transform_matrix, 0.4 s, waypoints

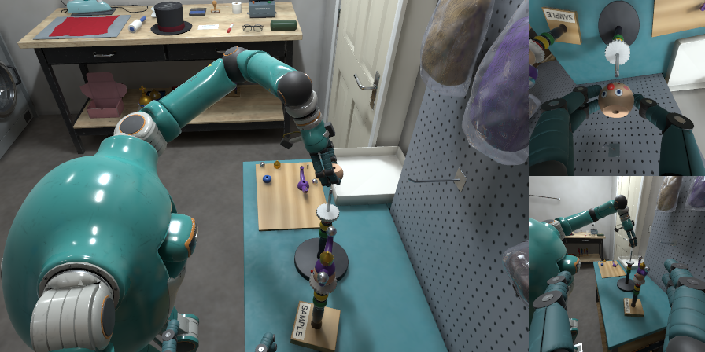R 266 -306 411, 32 95 -7, 94 -31 13, 126, tips 0 -75 146, 12 74 147, -12 74 147. L 520 115 350, 41 -12 -90, 26 97 0, 41, tips 0 29 145, 12 -28 146, -12 -29 146. Base. Camera 323 -564 934, 4 76 -65, 100 -6 -1
right matrix: -0.099 0.943 0.317 0.266 0.110 -0.306 0.946 -0.306 0.989 0.129 -0.074 0.411; gripper: 0.126; thumb: 0.000 -0.075 0.146; index: 0.012 0.074 0.147; middle: -0.012 0.074 0.147
left matrix: -0.872 0.261 0.415 0.520 0.234 0.965 -0.116 0.115 -0.431 -0.004 -0.902 0.350; gripper: 0.041; thumb: 0.000 0.029 0.145; index: 0.012 -0.028 0.146; middle: -0.012 -0.029 0.146
base: 0.000 0.000 0.000

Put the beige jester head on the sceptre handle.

left matrix: -0.874 0.253 0.415 0.519 0.227 0.967 -0.112 0.115 -0.430 -0.004 -0.903 0.327; gripper: 0.026; thumb: 0.000 0.019 0.142; index: 0.012 -0.020 0.144; middle: -0.012 -0.020 0.144
